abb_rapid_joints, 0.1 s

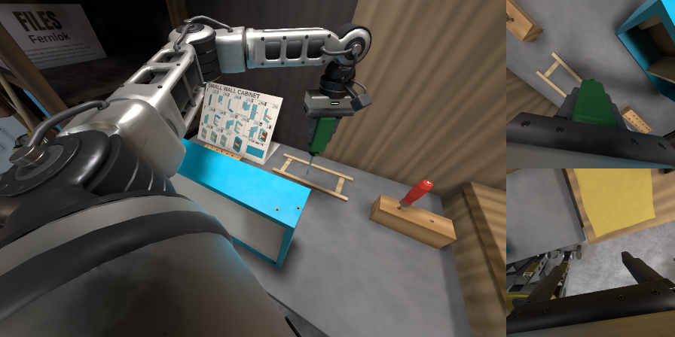R joints 106 74 -82 115 -76 109 29, 359 -330 338, 0 -1 -100, 26 -97 1, 110. L joints 105 47 -99 90 -80 92 -86, 488 249 279, 1 0 -100, -79 61 -1, 42. Torso joints 465. Base. Head 50 44. Camera 93 63 542, 46 55 -70, 77 -64 0
T_ROB_R: MoveAbsJ [105.6,73.5,-82.2,114.7,-76.2,108.9,28.8], vmax, fine, tool0;
T_ROB_R: g_MoveTo 109.7;
T_ROB_L: MoveAbsJ [105.3,47.2,-99.2,90.0,-79.9,91.8,-85.8], vmax, fine, tool0;
T_ROB_L: g_MoveTo 41.8;
Set_torso [465.5];
Set_base [0.0,0.0,0.0];
Set_head [49.9,44.1];

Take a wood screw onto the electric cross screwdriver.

T_ROB_R: MoveAbsJ [105.7,73.5,-82.2,114.8,-76.2,108.9,28.8], vmax, fine, tool0;
T_ROB_L: MoveAbsJ [105.2,52.7,-99.4,92.0,-81.0,92.2,-88.5], vmax, fine, tool0;
T_ROB_L: g_MoveTo 31.5;
